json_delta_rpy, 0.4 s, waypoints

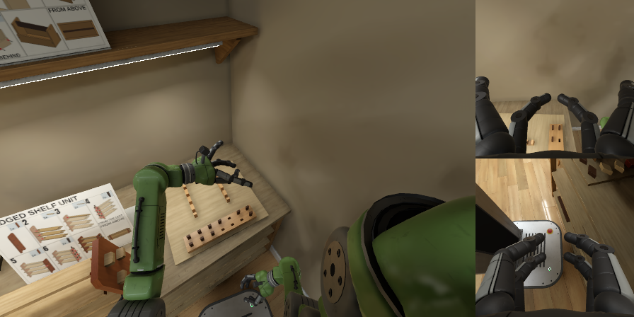R 183 -95 644, 0 71 -71, 100 0 0, 30, tips 18 -23 146, 18 23 146, -18 23 146, -18 -23 146. L 474 -138 1201, 17 -94 -30, -98 -18 0, 126, tips 18 101 130, 18 -101 130, -18 -13 147, -18 13 146. Base. Head -18 48. Camera 107 -25 1660, 64 -21 -74, -31 -95 0

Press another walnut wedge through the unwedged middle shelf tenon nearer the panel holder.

{"right": {"position": {"x": 0.1, "y": 0.1, "z": -0.1}, "grip": 0.23, "thumb": {"thumb_x": 0.0, "thumb_y": -0.6, "thumb_z": -0.1}, "index": {"index_x": 0.0, "index_y": -0.3, "index_z": -0.1}, "middle": {"middle_x": 0.0, "middle_y": -0.3, "middle_z": -0.1}, "ring": {"ring_x": 0.0, "ring_y": -0.9, "ring_z": -0.2}}, "left": {"position": {"x": -0.1, "y": 4.3, "z": -153.9}, "rotation": {"roll": 0.4, "pitch": -0.2, "yaw": -0.1}, "thumb": {"thumb_x": -0.1, "thumb_y": 0.1, "thumb_z": -0.1}, "index": {"index_x": 0.0, "index_y": -0.3, "index_z": -0.4}, "middle": {"middle_x": 0.0, "middle_y": 0.1, "middle_z": -0.9}, "ring": {"ring_x": 0.0, "ring_y": -0.1, "ring_z": 0.0}}, "base": {"forward": 0.0, "left": 0.2, "turn_left": 0.0}}
